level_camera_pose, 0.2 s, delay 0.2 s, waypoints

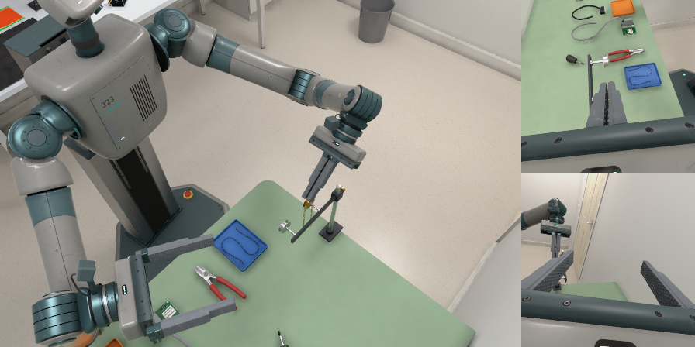R -110 661 261, 94 11 33, 34 -18 -92, 128. L 79 861 536, -48 71 -52, -73 0 69, 3. Camera 1118, -4 82 58, 100 5 0
R473665315594511533534482408128 L520715384452571448427500569003

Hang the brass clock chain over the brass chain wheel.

L520716384452571448427500569000
